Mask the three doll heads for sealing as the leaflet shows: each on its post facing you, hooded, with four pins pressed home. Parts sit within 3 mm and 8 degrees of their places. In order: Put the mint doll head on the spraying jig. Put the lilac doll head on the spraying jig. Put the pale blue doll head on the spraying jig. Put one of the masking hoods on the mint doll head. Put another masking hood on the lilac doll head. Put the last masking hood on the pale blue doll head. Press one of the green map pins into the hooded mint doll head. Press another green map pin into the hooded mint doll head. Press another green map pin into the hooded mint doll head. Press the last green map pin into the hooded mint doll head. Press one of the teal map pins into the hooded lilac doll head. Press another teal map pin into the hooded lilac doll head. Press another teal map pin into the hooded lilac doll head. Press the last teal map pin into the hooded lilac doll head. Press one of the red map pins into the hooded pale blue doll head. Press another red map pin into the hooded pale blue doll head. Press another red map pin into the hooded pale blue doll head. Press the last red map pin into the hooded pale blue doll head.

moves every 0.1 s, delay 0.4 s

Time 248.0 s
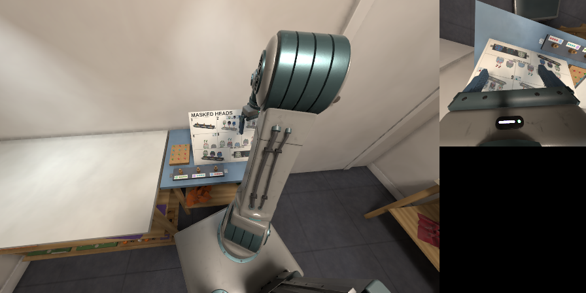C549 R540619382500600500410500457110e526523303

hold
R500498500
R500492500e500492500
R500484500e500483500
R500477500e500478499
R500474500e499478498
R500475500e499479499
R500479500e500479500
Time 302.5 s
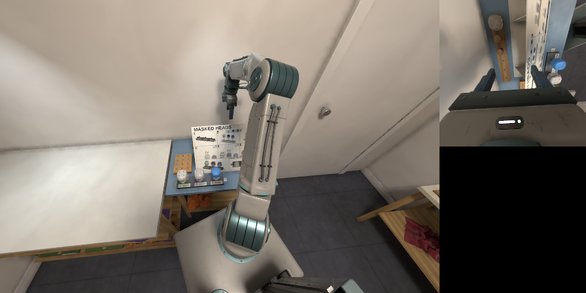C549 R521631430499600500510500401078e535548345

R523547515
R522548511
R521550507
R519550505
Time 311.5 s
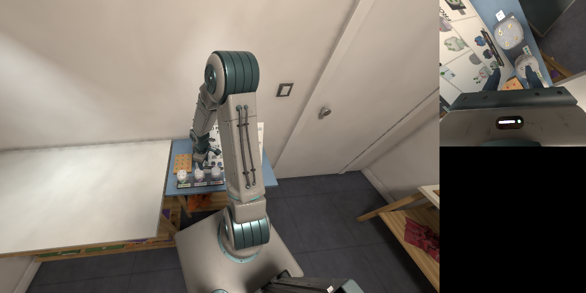C549 R477670368500600500458500409030e504537332

R477505511501519500500
R477506511500519500500
R478507512500518500500
R478508512500518500500
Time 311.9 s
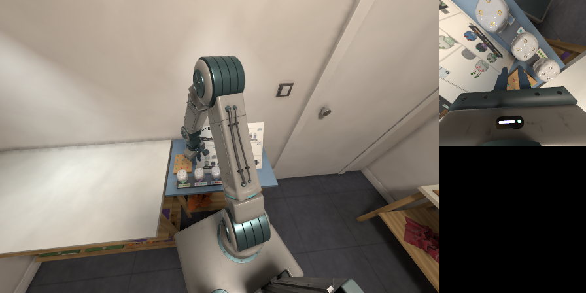C549 R467671373500600500433500425022e497540334

R478510511500519500500
R478513511500519501500
R478516512500519501500
R478519512501519500500
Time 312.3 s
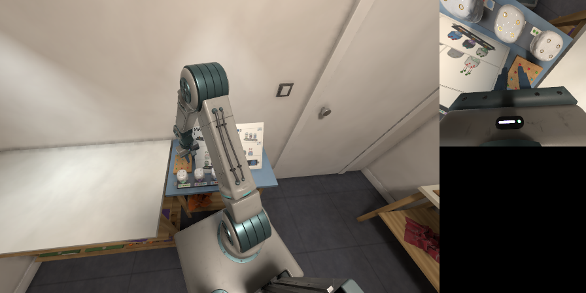C549 R458674378500600500415500447022e488545336

R477524511501518500500
R482525508500515500500
R490524505500509500500
R496517503
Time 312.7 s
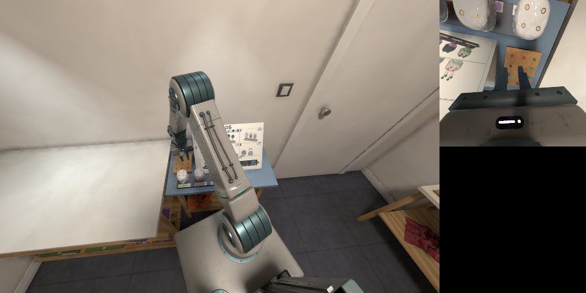C549 R448680383500600500404500473022e479553340

hold
R500501500
hold
hold
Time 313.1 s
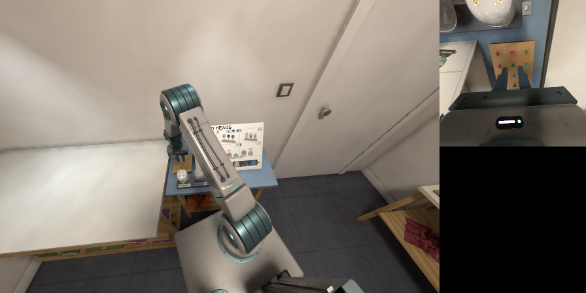C549 R442690386500600500400500491022e472562343

R501505500
R501511501
R501513501500501500500
R500511500
